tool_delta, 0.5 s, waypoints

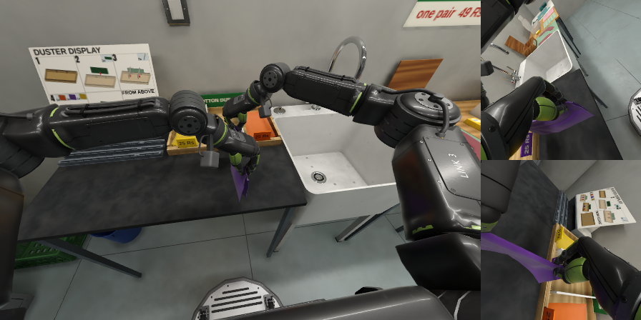R -20 357 481, -2 98 20, -99 -5 12, 0, tips 16 37 125, 25 47 125, 3 46 125, -10 43 56, -22 42 51. L 9 361 296, 0 100 4, -96 2 -28, 0, tips 17 -43 125, 22 -58 126, 6 -51 128, -9 -41 58, -21 -40 52. Base. Head -8 47. Camera 508, 0 73 68, 100 0 0

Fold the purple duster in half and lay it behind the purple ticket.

R483488435500500500500t502519493i495492497m502493496r500500500l501500500 L500485433500500500500t500483493i499506498m498513493r500500500l500500500 B500500500
